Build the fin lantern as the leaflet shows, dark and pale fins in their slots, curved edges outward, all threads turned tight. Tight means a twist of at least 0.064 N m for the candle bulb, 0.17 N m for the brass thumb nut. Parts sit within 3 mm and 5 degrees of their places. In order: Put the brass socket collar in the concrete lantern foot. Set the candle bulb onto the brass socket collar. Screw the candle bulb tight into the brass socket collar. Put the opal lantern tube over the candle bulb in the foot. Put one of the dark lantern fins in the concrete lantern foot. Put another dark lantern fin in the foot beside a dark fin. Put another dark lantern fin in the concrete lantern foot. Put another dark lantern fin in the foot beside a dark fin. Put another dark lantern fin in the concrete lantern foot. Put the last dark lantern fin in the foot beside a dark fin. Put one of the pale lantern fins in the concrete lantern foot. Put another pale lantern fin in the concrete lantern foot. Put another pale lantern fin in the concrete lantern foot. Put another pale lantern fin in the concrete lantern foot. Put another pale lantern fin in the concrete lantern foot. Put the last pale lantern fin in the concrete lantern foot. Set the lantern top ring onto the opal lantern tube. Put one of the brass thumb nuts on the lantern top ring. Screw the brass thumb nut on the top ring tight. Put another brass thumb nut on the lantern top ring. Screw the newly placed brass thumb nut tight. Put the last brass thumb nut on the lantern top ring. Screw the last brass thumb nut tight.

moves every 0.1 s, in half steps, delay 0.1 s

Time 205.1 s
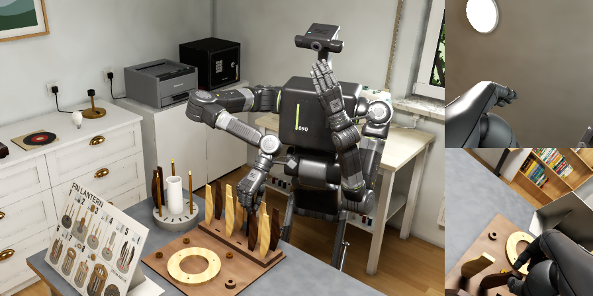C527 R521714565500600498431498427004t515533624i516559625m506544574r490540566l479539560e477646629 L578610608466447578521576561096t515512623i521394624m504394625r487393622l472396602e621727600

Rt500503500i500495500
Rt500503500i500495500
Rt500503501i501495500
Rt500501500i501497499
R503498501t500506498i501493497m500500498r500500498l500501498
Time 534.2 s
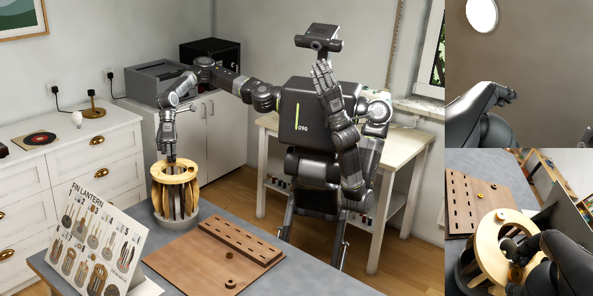C527 R447704640500600500505500400032t515523624i524571626m506570625r490540566l479539559e476643733 L578610608466448578521576561096t515512623i521394624m504394625r487393622l472396602e621727601

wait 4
R501496497t500502500i500495499m500498500
Rt500507500i500493499m500492500
Rt500510500m500490500
Ri500496500m500495500
Rt500498500i500496500m500496500
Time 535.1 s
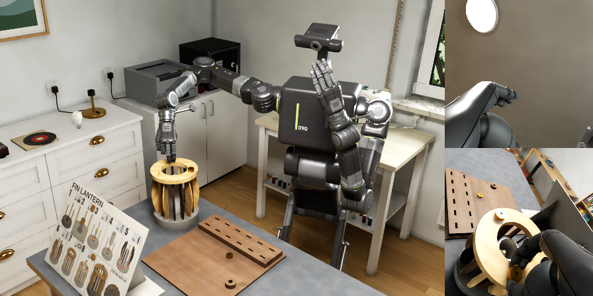C527 R447704640500600500505500400021t515528624i524565625m506564625r490540566l479539559e476643733 L578610608466448578521576561096t515512623i521394624m504394625r487393622l472396602e620727601

Rm500501500
Rt501512497i499496499m500494498r500500499
Rt502526492i498491497m499489495r500500497l501501498
R502500499501502502500t503528491i498490496m499488495
R501498497500512500500t503525491r500500497l501501497
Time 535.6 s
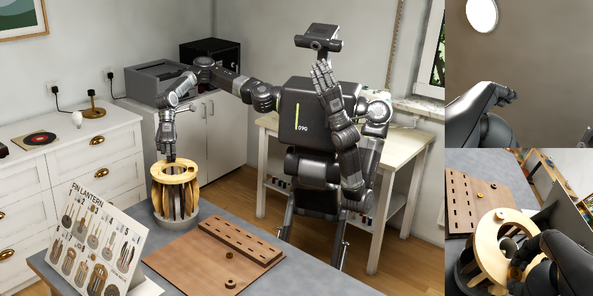C527 R447704641500600500505500400016t515530624i523561625m506561625r490540564l479539558e476643733 L578610608466448578521576561096t515512623i521394624m504394625r487393622l472396602e621727601

R501498497500524500500t504527489i498488495m500487494r500500497
R501498496500534500500t504530488i498486495m500486493l500500498
R501498496501542502500t506531487m500485493r500500497l500500498e513476508
R501498497500546500500l500500498
R501498497500546500500t508530488i498488495r500501497l500501498
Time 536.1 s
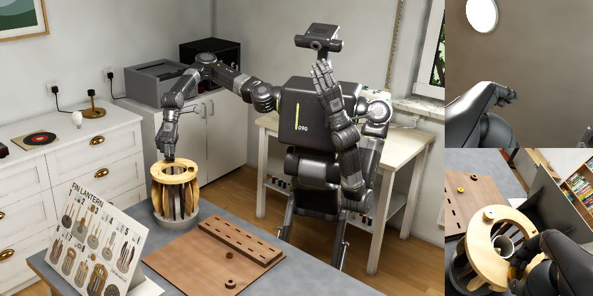C527 R447704641500600500479500402015t511531624i523560624m507562625r490540560l479540555e478639734 L578610608466448578521576561096t515512623i521394624m504394625r487393622l472396602e620727601

R499498498500546500500t510527489i498490496m498486493l500501498
R499498498500546500500t512525491i498492497m498486494r500501498l500501498
R499498498500542500500t513524492i499493498m498486494l500501498
R497498499501534502500t510522492i499494498r500501499
R496498499500522500500t507522492i499495498
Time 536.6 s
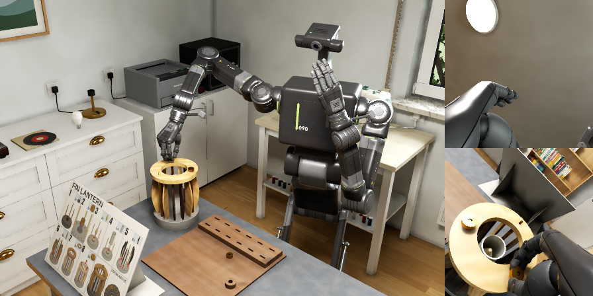C527 R447704640500600500445500416014t514531624i523558624m507563626r490541557l478541552e480633733 L579610608466448578521576561096t515512623i521394624m504394625r487393622l472396602e620727600

Rt507521492i499496498r499501499
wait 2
Rt508524491m499484492r500501499
Rt504513497i499498500m499492497r500501500
Rt499500500i499500500m500499500r500499500
Rt500499500i500501500m500501500r500499500
Rt500499500i500501500m500502500
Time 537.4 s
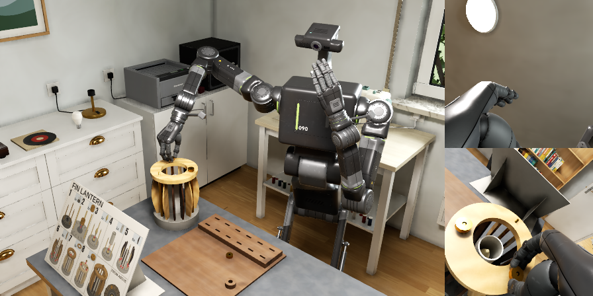C527 R447703640500600499440500420017t513529624i523559624m507564626r490542556l478542551e480632733 L578610608466448578521576561096t515512623i521394624m504394625r487393622l472396602e620727600

Rt501499500i500502500m500502500
Rt500498500i500502500m500503500
Rt501493500i500509501m500506500r500499502l500499503
Rt501494500i500511501r500499506
Rt501496500i500511501r500499505l501497504
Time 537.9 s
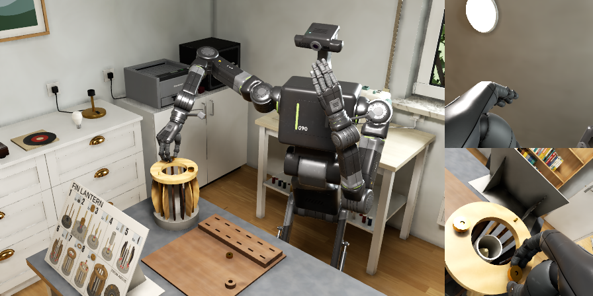C527 R446704640500600500440500420028t514524624i524566625m507569626r490541557l478541552e480633733 L578610608466448578521576561096t515512623i521394624m504394625r487393622l472396602e620727600

Ri500504500l501499505
Rr500500502l500500503
Ri500498500r500500502l500500503
Rr500500502
Rr500500502
Rr500500502l501500501
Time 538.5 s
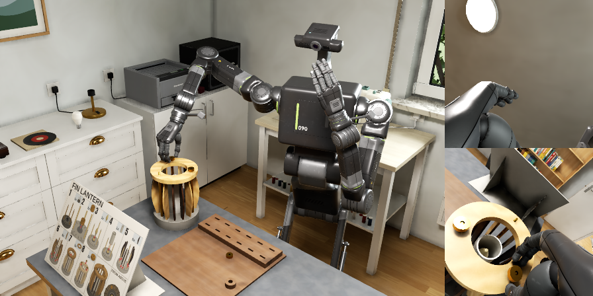C527 R447704640500600500440500420034t514522624i524571625m507572626r490540564l478539559e480633733 L578610608466448578521576561096t515512623i521394624m504394625r487393622l472396602e620727600

Rr500500502
hold
R503498497r500500501
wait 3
R504500499t501502500i500499500m500498499
Rt501507499i500497500m499496499r500500499l500500499
R501498497502488499500t501502500i500499500m500498499r500500501l500500501
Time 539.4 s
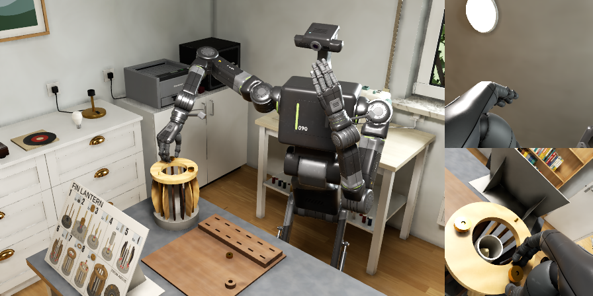C527 R447704640500600500440500420033t515523624i524571625m507571625r490540566l479539559e480633733 L578610608466448578521576561096t515512623i521394624m504394625r487393622l472396602e620727600

R501498497502468499500t500499500m500501500
R501498497500448500500i500501500r500500501l500500501e500514506
R499498498500438500500
R499498498500434500500
R501498497500436500500
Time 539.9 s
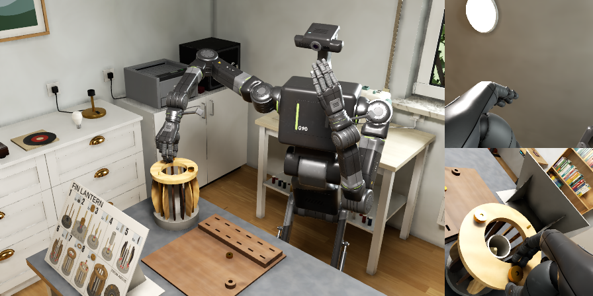C527 R447704640500600501472501404032t515523624i524570625m507571625r490540566l479539560e479635734 L578610608466448578521576561096t515512623i521394624m504394625r487393622l472396602e620727600

R503498497498442501500
R503498497498464501500
R503498497
hold
hold
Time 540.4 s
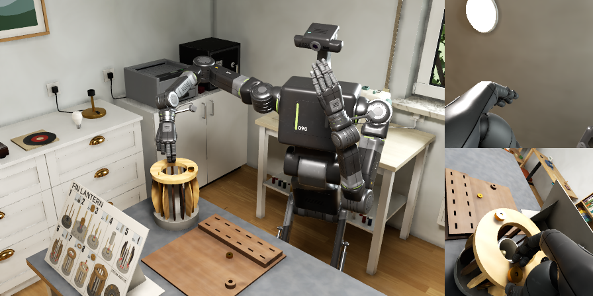C527 R447704640500600500505500400032t515523624i524570625m507571625r490540566l479539560e476642733 L578610608466448578521576561096t515512623i521394624m504394625r487393622l472396602e621727600

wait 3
R499498498
R500498500
R500498500
hold
hold
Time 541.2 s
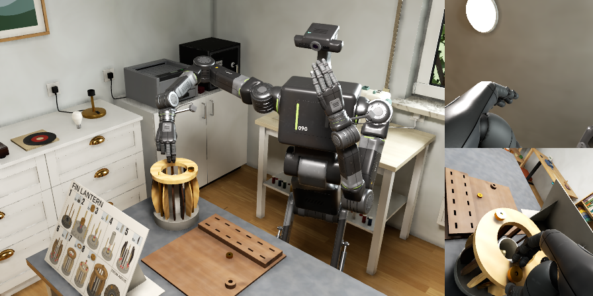C527 R447704640500600500505500400032t515523624i524570625m507571625r490540566l479539560e476642733 L578610608466448578521576561096t515512623i521394624m504394625r487393622l472396602e621727600

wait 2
Rt500502500i500497500m500498500
Rt500508500i500492500m500492500
Rt500503500i500499500m500499500
Rt501513497i499494498m500494498r500500498l500500498
Rt500499500i500496500m500497500r500500499l500500499
Ri500496500
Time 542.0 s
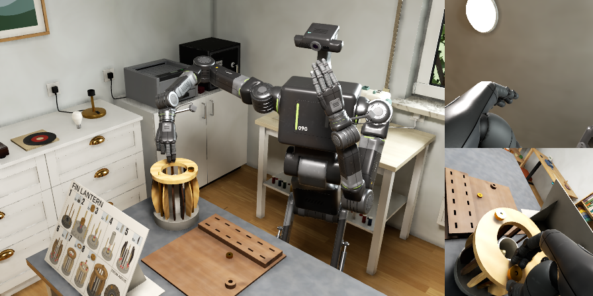C527 R447704641500600500505500400023t515528624i523566625m507567625r490540566l479539560e476642733 L578610608466448578521576561096t515512623i521394624m504394625r487393622l472396602e620727600

Ri500503501m500497501r500500501
Rt501509498i499498499m500497499r500501500
R501500497t502522493i499491497m499492496r500500498l501500498
Rt502524492i499489496m499491495r500500497
Rt502518495i499493498m499493497r500500497l501501497
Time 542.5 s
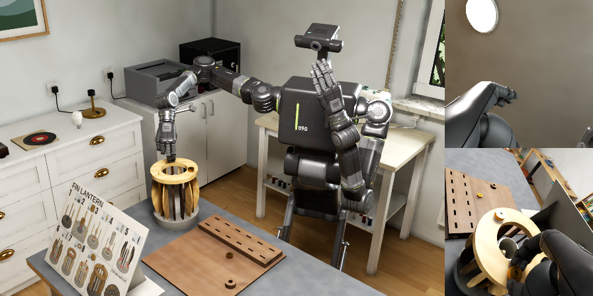C527 R447704641500600500505500400017t515530624i523562625m506562624r490540564l479539558e476642733 L578610608466448578521576561096t515512623i521394624m504394625r487393622l472396602e621727600

R502498495500512500500t502520493i499492497m500492496r500500497
R501498496501524502500m500493497r500500497l501500498
R501498497501536502500t503524491i498490496m500491496r500500497l500500498
R501498497500542500500t504522492i498491497m500492496r500500497l500500498
R501498497500546500500t505520494i498492498m500492497l500500498
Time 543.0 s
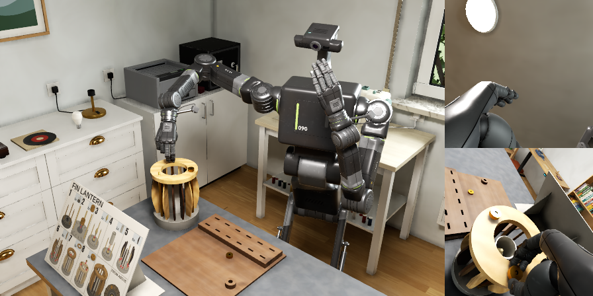C527 R447704641500600500490500400016t513531623i524561624m506562624r490540561l479540555e478639734 L578610608466448578521576561096t515512623i521394624m504394625r487393622l472396602e621727600

R501498496500548500500t507521493i499491497m499491496r500501497l500501498
R501498496500548500500t509524491i498490496m499488495l500501498e507470496
R499498496500548500500t510528489i498489496m499486494
R499498498500548500500t510529488m499485493r499501499l500501499
R497498499500548500500l500501499
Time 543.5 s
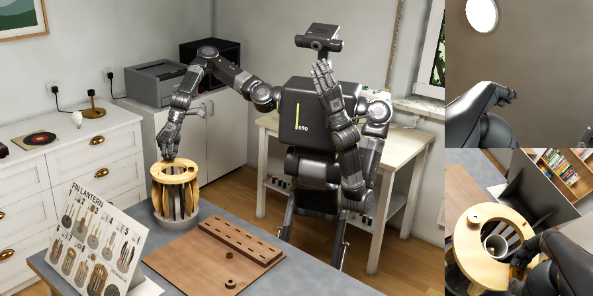C527 R447704640500600500449500414015t513531623i523559624m507563624r490541557l479541552e480631732 L579610608466448578521576561096t515512623i521394624m504394625r487393622l472396602e620727601

R498498501500542500500r500501499
R496498501501534502500
R496498501501522502500
hold
Rt512528488m500483492r499501500
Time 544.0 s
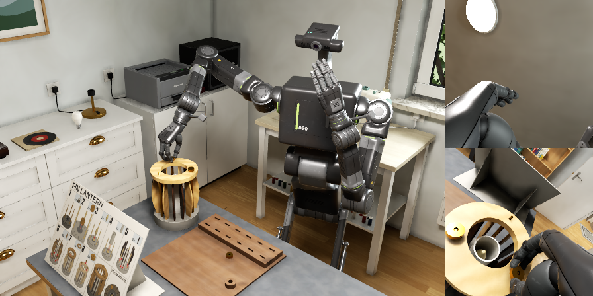C527 R447704640499600499428499431014t511532623i524558624m506564625r490542556l478542551e479631731 L578610608466448578521576561096t515512623i521394624m504394625r487393622l472396602e620727601

hold
hold
R496498501502510499500
R498498501502520499500
R498498501502528499500
R496498501500532500500t513528488
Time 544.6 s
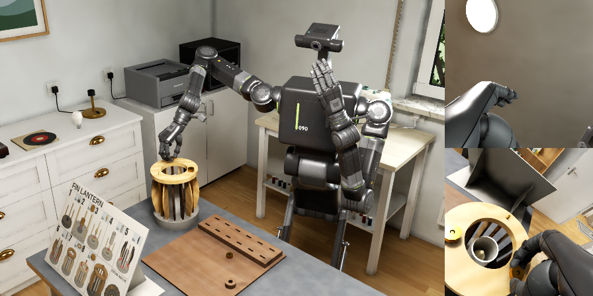C527 R447704640500600500424499435014t511532623i524558624m507564625r490543556l478542551e478632731 L578610608466448578521576561096t515512623i521394624m504394625r487393622l472396602e620727601

R496498501500530500500
R496498501502526499500t516528488
hold
Rt515530487i497490496m498480491
Rt496522490i498491497m498484494
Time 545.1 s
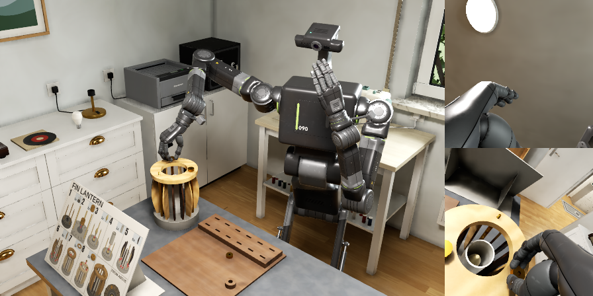C527 R447704639500600499412500452005t523539621i523555623m507563624r490543556l478542551e475635728 L578610608466448578521576561096t515512623i521394624m504394625r487393622l472396602e620727601

R504498507502502499500t493512495
Rt492508497i499490497m499490496
Rt492505499i499491497m500492497
Rt492503499
Rt492499501i500493498m499494498
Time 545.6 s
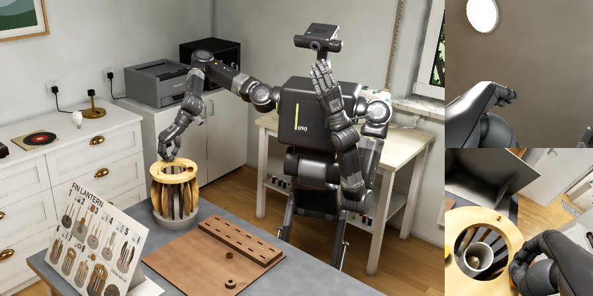C527 R446704640499600500412499453000t525550618i522557624m506557624r490543556l478542551e475635728 L578610608466448578521576561096t515512623i521394624m504394625r487393622l472396602e620727601

Rt491495503i500495499m499496499
Rt492492504i500496500m500497500
Rt492490504i500498500m500499500l500500501
Rt491483505i500505500m500506500r501498503l500500503
Rt490476505i501511500m500512500r500499505l500499505
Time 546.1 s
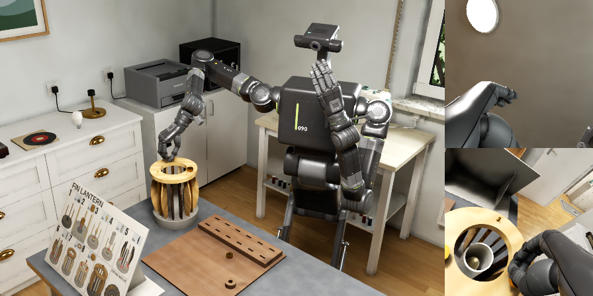C527 R446703639499600499412499453000t525548619i523558626m506558625r490543556l478542551e475635728 L578610608466447578521576561096t515512623i521394624m504394625r487393622l472396602e621727601

Rt490475505i500511500m500513500r500498508l501498504
Rt489473504i500509500l500499503
Rt489476502r500499505
Rt495489500r500500502l500500502
Rt500501500
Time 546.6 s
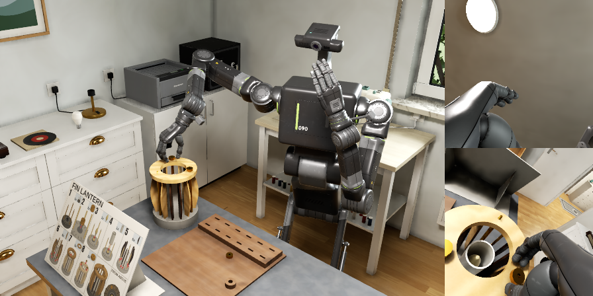C527 R447704641500600500412500453036t514520624i523570625m506571625r490540565l478540556e475635728 L578610608466448578521576561096t515512623i521394624m504394625r487393622l472396602e620727601

Rt502506500r500500501
Rl501500501
Rt502503500
hold
Rl500499501
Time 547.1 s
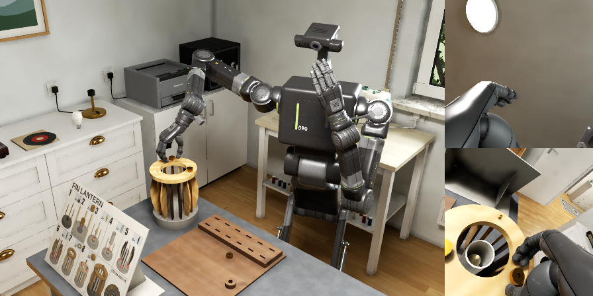C527 R447704641500600500412500453034t515522624i523571625m506572625r490540566l479540558e475635728 L578610608466448578521576561096t515512623i521394624m504394625r487393622l472396602e620727601

hold
Re498520505
Re496540512
Re494548515
Re495544510
Re496540506
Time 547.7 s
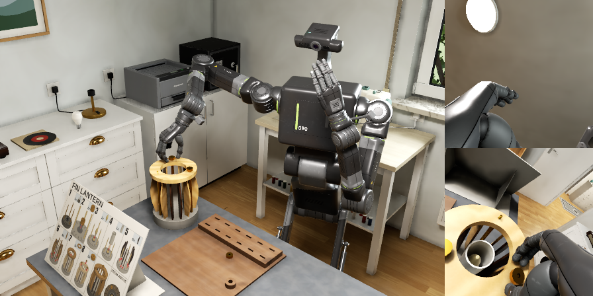C527 R447704641500600500412500453034t515522624i523571625m506572625r490540566l478539559e474641730 L578610608466448578521576561096t515512623i521394624m504394625r487393622l472396602e620727600

Re497536503
Re497538503
Re498538505
Re498532501
Re498530501
